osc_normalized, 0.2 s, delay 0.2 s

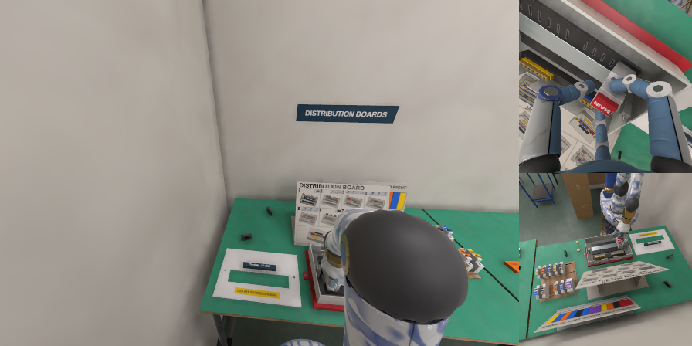R 404 -90 78, 22 -24 -95, 7 97 -23, 40, tips 0 -26 144, 22 2 136, -34 9 146. Base. Camera 25 160 719, 86 6 -51, 7 -100 0

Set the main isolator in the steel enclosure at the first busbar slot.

[0.006, -0.001, 0.077, -0.015, 0.009, -0.001, 0.64, 0.000, 0.000, 0.000, 0.000, 0.000, 0.000, 0.000, 0.000, 0.000, 0.000, 0.000, 0.000]
